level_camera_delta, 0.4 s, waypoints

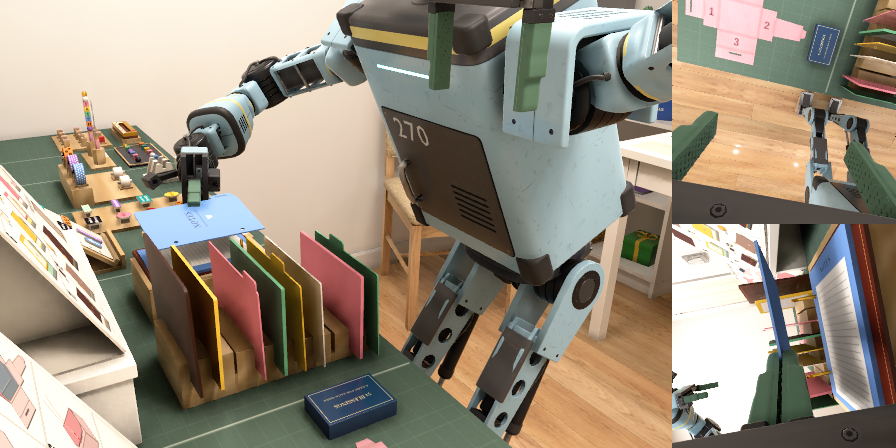R -242 371 1007, 17 13 -98, -8 99 12, 1. L 134 104 598, 0 100 0, -49 0 87, 110. Base. Camera 506, 0 38 93, 100 0 0

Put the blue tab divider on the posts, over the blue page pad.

R499508500500501499499 L500500500 B500500500
